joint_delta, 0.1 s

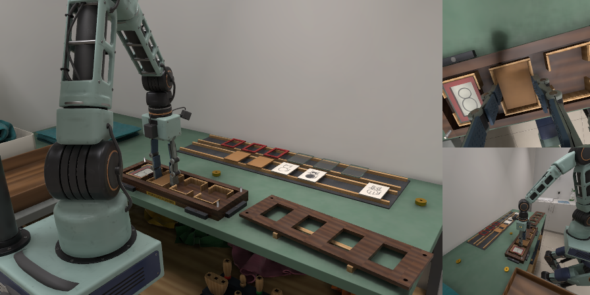R joints -33 20 -6 119 4 41 24, 396 190 37, 0 0 -100, 0 -100 0, 55. Torso joints 257. Base. Camera -336 -601 512, 73 58 -35, 61 -79 -3

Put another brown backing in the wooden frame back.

R501503501501501496499492
